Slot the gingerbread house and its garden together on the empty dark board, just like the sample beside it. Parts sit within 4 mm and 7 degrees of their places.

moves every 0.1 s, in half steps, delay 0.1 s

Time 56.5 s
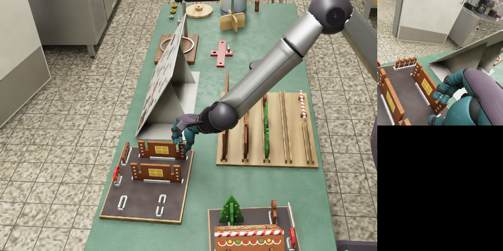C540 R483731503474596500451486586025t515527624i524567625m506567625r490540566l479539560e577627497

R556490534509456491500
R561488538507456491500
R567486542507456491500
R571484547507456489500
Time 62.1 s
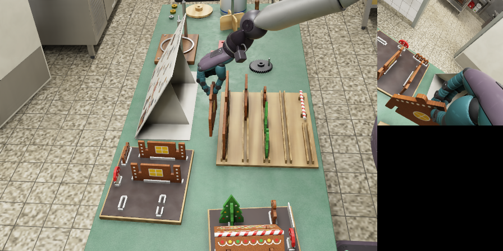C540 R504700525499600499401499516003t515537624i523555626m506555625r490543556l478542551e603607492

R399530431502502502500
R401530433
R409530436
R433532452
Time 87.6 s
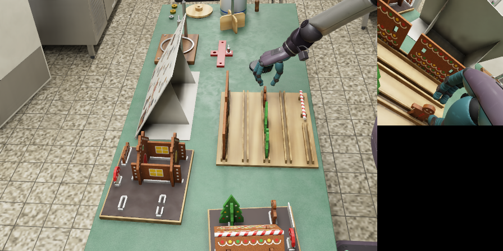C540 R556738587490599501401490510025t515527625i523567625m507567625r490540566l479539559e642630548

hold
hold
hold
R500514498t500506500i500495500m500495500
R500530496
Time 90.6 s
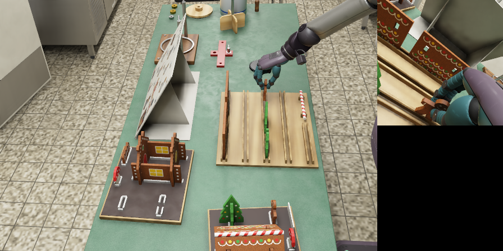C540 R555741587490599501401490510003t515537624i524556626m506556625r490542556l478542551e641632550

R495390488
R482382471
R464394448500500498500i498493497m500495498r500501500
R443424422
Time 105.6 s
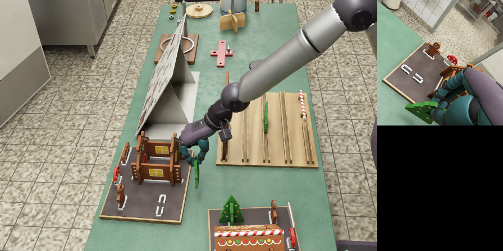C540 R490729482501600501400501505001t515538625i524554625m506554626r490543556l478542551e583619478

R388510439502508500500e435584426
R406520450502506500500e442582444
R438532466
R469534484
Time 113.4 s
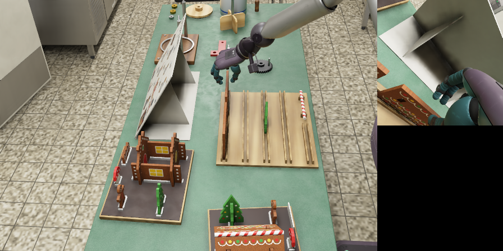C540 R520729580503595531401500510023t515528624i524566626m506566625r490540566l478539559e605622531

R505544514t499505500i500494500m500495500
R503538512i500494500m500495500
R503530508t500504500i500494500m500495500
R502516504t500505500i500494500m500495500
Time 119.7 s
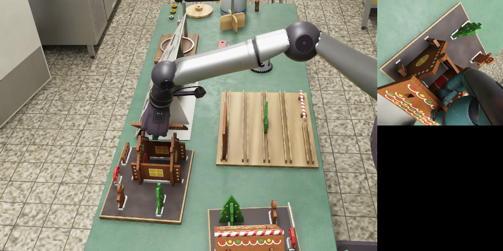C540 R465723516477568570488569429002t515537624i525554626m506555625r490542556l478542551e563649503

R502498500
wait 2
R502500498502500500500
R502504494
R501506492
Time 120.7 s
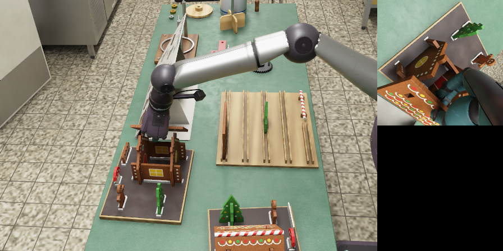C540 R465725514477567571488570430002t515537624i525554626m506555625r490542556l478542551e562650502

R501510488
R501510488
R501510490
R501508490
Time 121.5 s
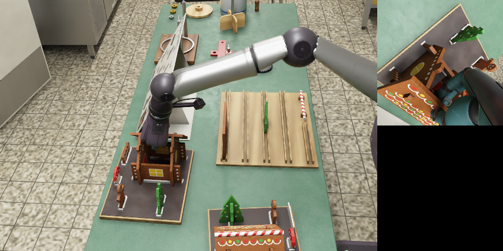C540 R464728510477567571488570430002t515537624i525554626m506555625r490542556l478542551e561651500

R502500500t503521492i496489496m499492496r500501500
Rt501507498i499496499m500497499
Rt500499500i500501500m500501500r500499500
Rt500497500i501503500m500503500r500499500
Rt500496500i501507500m500505500
Rt501490499i500513499m500511500r500499504l500498504
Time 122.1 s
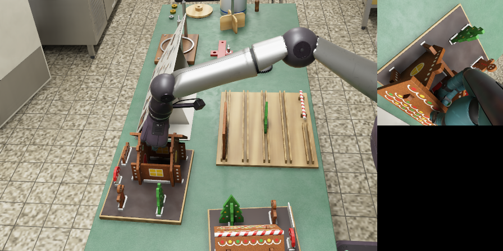C540 R464729510477567571488570430008t514533625i525556626m506557625r490542556l478542551e561651500

Ri499510499l500499503
Rt500496500i499506500r500499507l501498506
hold
Rr500500504l500500503
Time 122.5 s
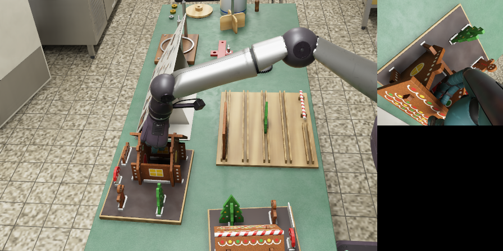C540 R464729510477567571488570430026t515525624i524567625m506567625r490540562l478539556e561651500

R504494498r500500502l500500502
R509480485r500500502l500500502
R514462471498502500500
R529440458492508499500
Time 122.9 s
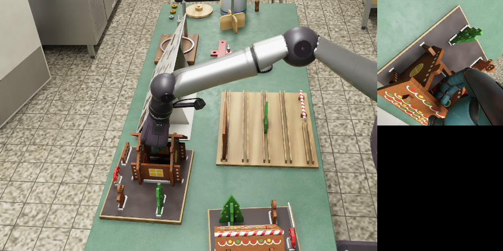C540 R465727509477567571488570430026t515526625i524567626m506567625r490540565l478539559e561651499

R543428455484514495500
R554436466475522492500
R555454486469528490500
R554472504465532490500
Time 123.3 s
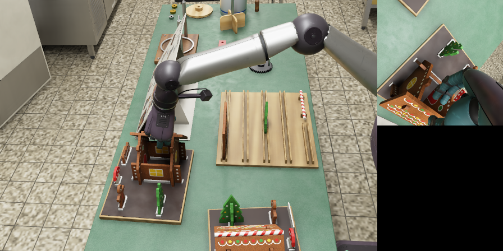C540 R472716501486574565483563424026t515526625i524567626m506567625r490540566l478539559e565642499

R553482514463532490500
R551488519463532490500
R552490521463530490500
R550492523465532490500
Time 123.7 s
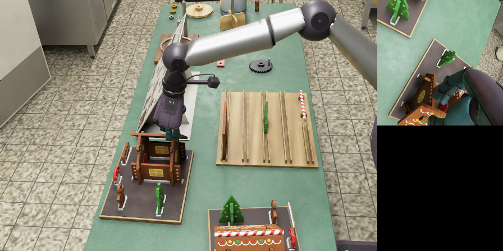C540 R481714503501587549471547417026t515526625i524567626m506567625r490540566l478539559e571637507

R550492523465532490500
R550494525465532490500
R550496525463530490500
R548496529465530490500
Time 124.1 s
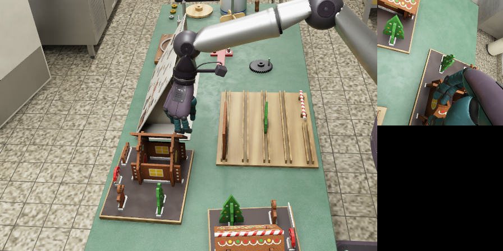C540 R490713506514595528457531415026t515526625i524567626m506567625r490540566l478539559e577635516

R546496531465532490500
R544498533465532488500
R544500535465532488500
R543502539465532490500
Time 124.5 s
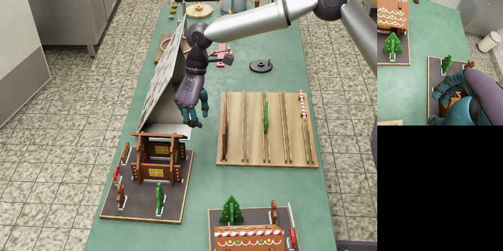C540 R498713510522597504442516420026t515526625i524567626m506567625r490540566l478539559e584634525

R539504543465532490500
R537506548465532490500
R536510552465532490500
R534512556465532490500
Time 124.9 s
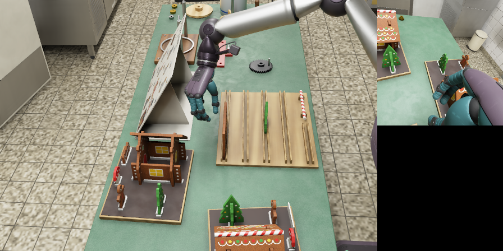C540 R505714517526594479428504430026t515526625i524567626m506567625r490540566l478539559e591636534

R532512558465532490500
R530514560465532490500
R526516564465532490500
R525518568465532488500
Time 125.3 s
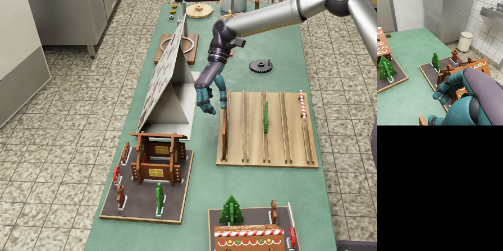C540 R510716526525586455416496446026t515526625i524567626m506567625r490540566l478539559e597641543

R523520573465532488500
R521522577467532488500
R519524579467532490500
R517524581467532490500
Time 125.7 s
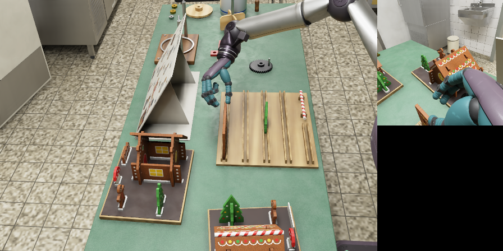C540 R514719539519572434407492465026t515526625i524567626m506567625r490540566l478539559e602650552

R518526583467532490500
R518526583467532488500
R515528579467532488500
R515532573467532490500
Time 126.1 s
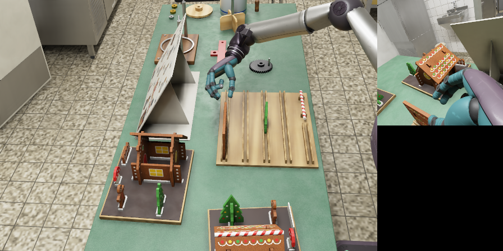C540 R516723553509556418401493485026t515526625i524567626m506567625r490540566l478539559e606660558

R514542565469530490500
R515558549471528492500
R512574531475524492500
R507576508482516493500
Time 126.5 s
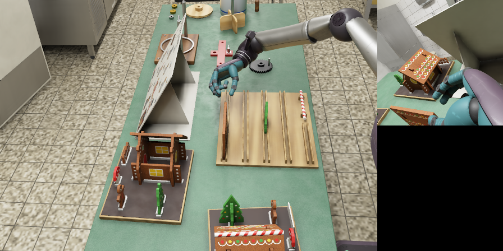C540 R518731563496540408400498504026t515526625i524567626m506567625r490540566l478539559e609672562

R503564490490510497500
R501540486
hold
hold
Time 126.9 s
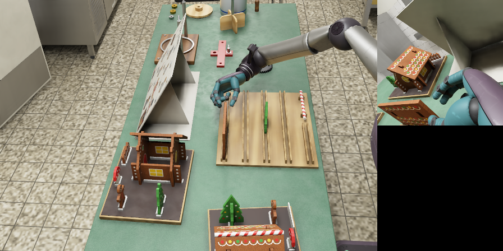C540 R518741563491534406400500510026t515526625i524567626m506567625r490540566l478539559e610681563

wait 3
R502498496
R502498494
hold
hold
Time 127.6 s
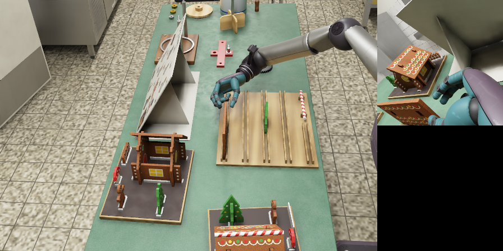C540 R518742563491534406400500510026t515526625i524567626m506567625r490540566l478539559e610681563

hold
R501502488t500506500i500494500m500495500
R502506476
R502510466t500506500i500494500m500495500
R499512462t500505500i500494500m500495500
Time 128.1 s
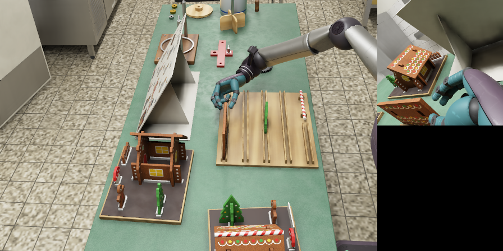C540 R518742561491534406401500510018t515531625i524563626m506563625r490540566l478539559e611680564

R500510466t500505500i500494500m500495500
R500508474t500505500i500493500m500495500
R501504484t500506500i499493500m500495500
Rt500501499i499498499m500495500
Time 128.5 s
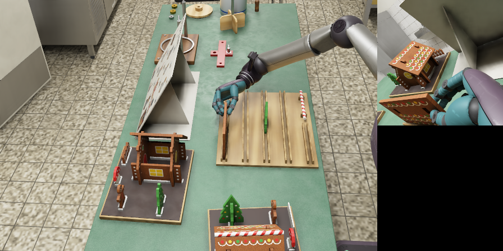C540 R518744555491534406401500510006t515536625i524556626m506558625r490540566l478539559e612679564

Rt500507498i499494498m500498499
Rt501518493i498490496m500494496r500500498l501500498
Rt503528489i497487495m499490494r500500497
Rt503529487i496485494m499489494l501500497
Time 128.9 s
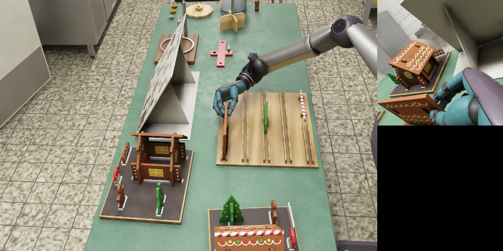C540 R518744555491534406401500510004t515536625i525554626m506555625r490540566l479539559e612679564

Ri496485493m499489494r500500497
Ri496484493r500500497l501500498
Rr500500497l500500498
hold
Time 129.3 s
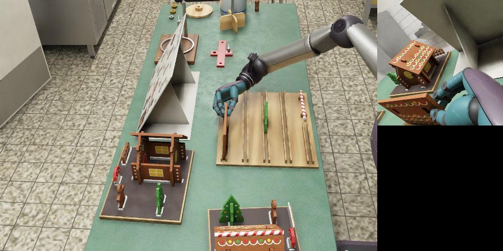C540 R518745555491534406401500510002t516537625i526554626m506555625r490540561l479539555e612679564

Rr500500497l500500498
R502496498
R502490498r500501497l500501498
R502480498
R502462498
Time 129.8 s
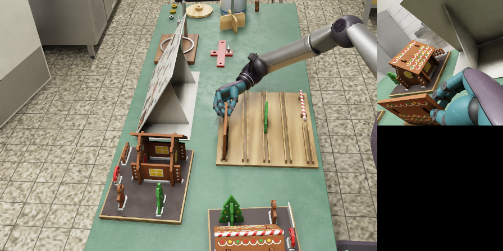C540 R518744554491534406401500510002t516537625i526554626m506555625r490540558l479540553e612679564

R502450498r499501499l500501499
R502458498
hold
R502492498r500502499l500501499
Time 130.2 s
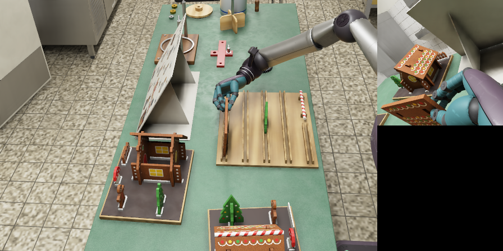C540 R518738555490534407401500510002t515537625i527553626m506556625r490542557l478541551e613674564

hold
hold
R500476496e510488499
R497452490500504496500
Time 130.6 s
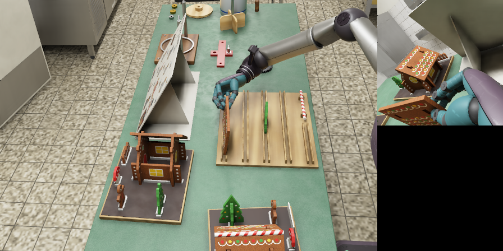C540 R518737555491534406401500510002t514538624i526553626m506556625r490543556l478542551e613673564

R490426473499512490500t505528487m499488494
R481414453499520480500
R472426436498526474500
R467446426498530470500
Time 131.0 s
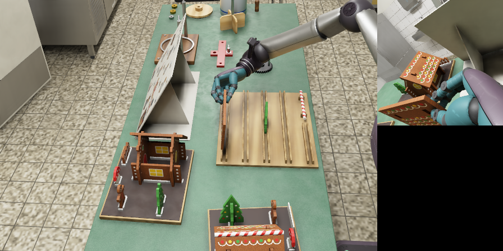C540 R516727551487534407401506516002t514538624i527553626m506556625r490543556l478542551e616663562

R465468422498532468500
R465478422498532468500
R467484422498532466500t506528488i493484493
R467484422498532468500
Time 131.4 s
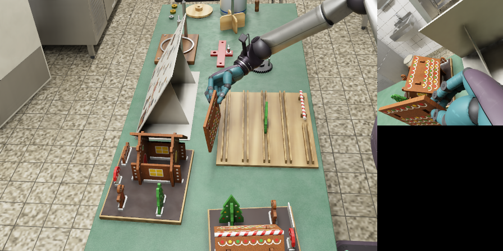C540 R509720538477536410409524533002t514538624i527553626m506556625r490543556l478542551e616646555

R465484422496534468500
R465484422496534468500
R467484424496534470500
R467482424494536472500m500491496
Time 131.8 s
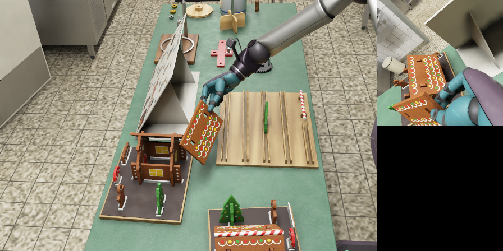C540 R502717525467540415424542549002t515538625i519555626m506554624r490543556l478542551e610633544

R467482426492538474500
R469482428492540476500
R471484432491540481500t503528487
R472484436491542485500
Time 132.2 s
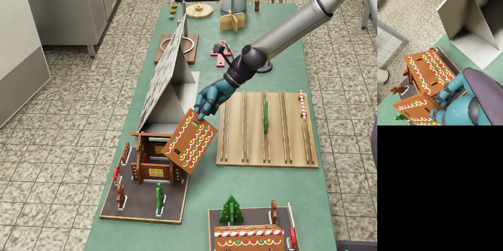C540 R495715513455543422444555562002t516537625i519555626m507554624r490543556l478542551e602622528

R474484442489544489500
R476482443487544493500
R481484449488544497500
R483484453488544499500t502528487
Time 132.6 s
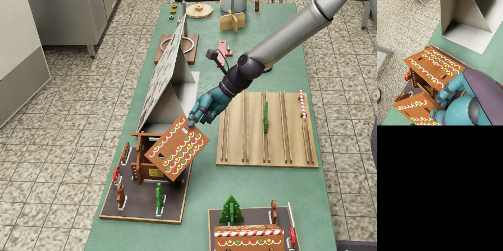C540 R489712503439542433466563570002t516538625i519555626m507554624r490543556l478542551e597615511

R485486459488544503500
R487486461486544505500
R490488467486544507500
R490490469489542509500
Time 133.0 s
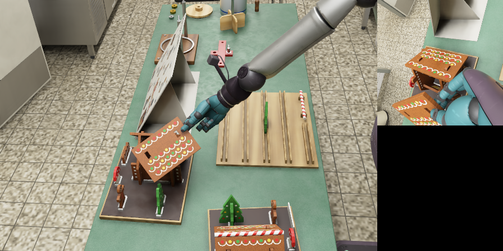C540 R485710496423537448485568572002t515538625i519555626m507554624r490543556l478542551e595612497

R490492473489542511500
R490496475489542511500t501528488e485506457
R490502477489540509500e479510461
R490508477491538509500
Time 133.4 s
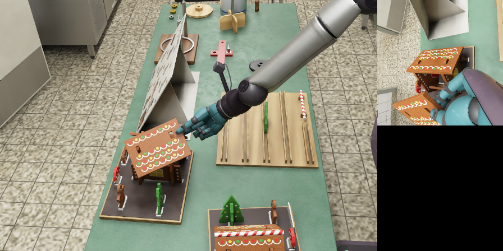C540 R483709491410530467499573569002t515538625i519555626m507554624r490543556l478542551e593612488

R493520480491538509500
R493534486491536509500
R496554496493528509500
R498572506494520506500
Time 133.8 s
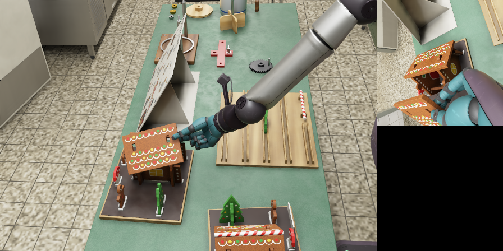C540 R481711488404524487511577563002t514537625i519554626m507554624r490543556l478542551e587615483

R501576514
R503564514
R503538512
hold
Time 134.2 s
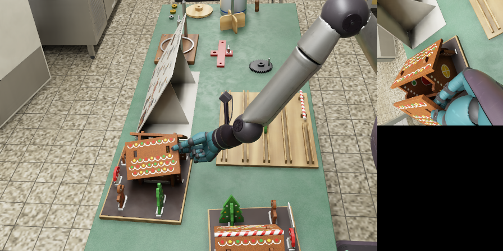C540 R480724490402521496514579560002t514537625i519554626m507554624r490543556l478542551e579622483

Rt502529487m498491496
hold
hold
hold
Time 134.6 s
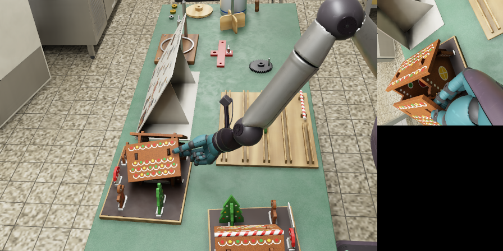C540 R480726491402521495514579560002t513537625i519554626m505554624r490543556l478542551e577624483

R502498502t502529487m500492497
R502498504
hold
hold
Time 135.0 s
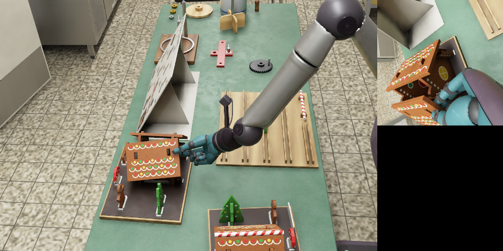C540 R480726491402521495514579560002t512537625i519554626m505555625r490543556l478542551e577624483

hold
R502498502502502506500
R504496500505502512500
R504496498509502519500
R504496500512502525500
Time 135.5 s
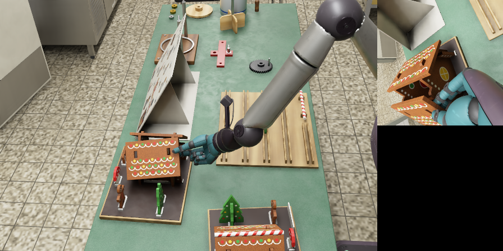C540 R480726491402519496513578561002t512537625i519554626m505555625r490543556l478542551e577624483

R504502504512502523500i501484493m500491495
R505506508507502520500
hold
Ri499491496m499488494
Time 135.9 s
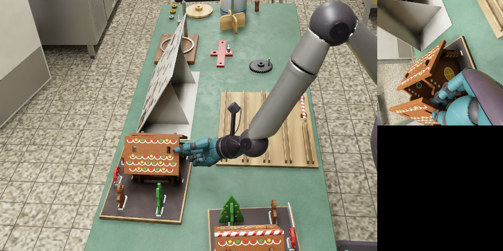C540 R480726491400506498504575566002t511537624i523552626m506556625r490543556l478542551e574628483

Rt506528487i498493497m499487494
R504498502500500502500
hold
Rt506527488i497490496m500488495
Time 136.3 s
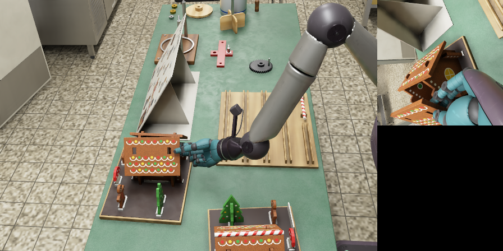C540 R481726492400504499502575566002t510538624i524553626m505557625r490543556l478542551e573629484

hold
R502498502496504500500
R500498500492508499500t507527488
R500496498486512499500
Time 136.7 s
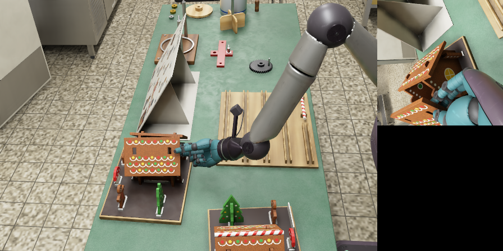C540 R481726492400504499502575566002t511538624i524554626m504557625r490543556l478542551e573629484

R502496498482514499500
R502496500484512499500
R502496500486510499500t508527488i497488495
hold
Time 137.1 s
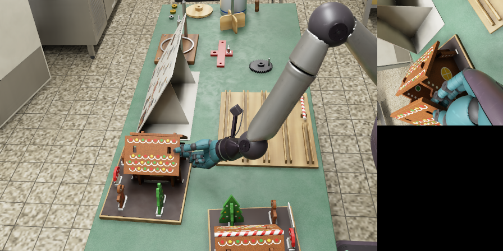C540 R481726492400505506508581559002t511538624i524554626m504557625r490543556l478542551e573628484

R502498500496504500500
R502498502
hold
hold
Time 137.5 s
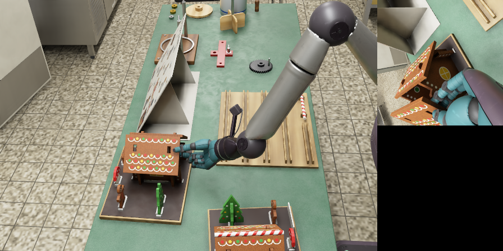C540 R480726491401506509510583556002t512538624i524554626m504557625r490543556l478542551e574628484

R503502508502500500500
R503508512506500500500
R503512516508500499500t509527488i497487495
R503512514508500499500
R505512514
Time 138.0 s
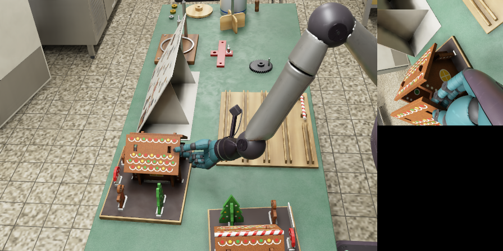C540 R481727493401506509510581558002t512538624i524554626m504557625r490543556l478542551e573629484

R505512516
R505512518
R503512518
R503514518
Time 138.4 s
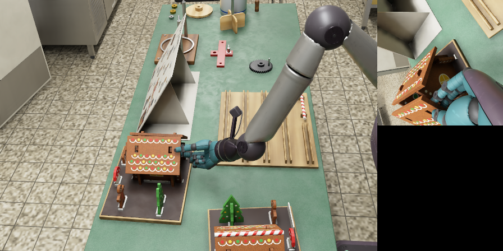C540 R481730495401506509510580560002t513538624i525554626m504556625r490543556l478542551e572630484

R505514518
R505512516
R505510514
Rt510529487m501488493
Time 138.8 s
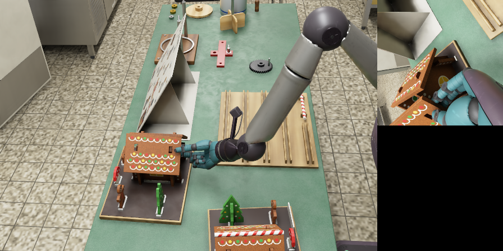C540 R481731496401505509509580560002t512537624i525553626m504556626r490543556l478542551e571631485

hold
hold
R502496500
R501484488500500500500
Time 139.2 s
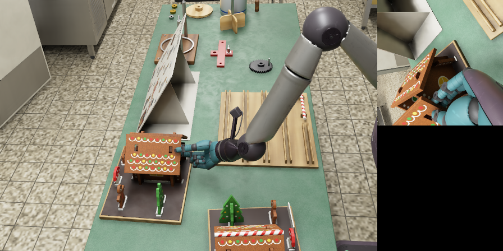C540 R481731497400505508509580560003t513537624i525553626m505556626r490543556l478542551e571631485

R499478482m500487493
R501478480
R501482486
hold
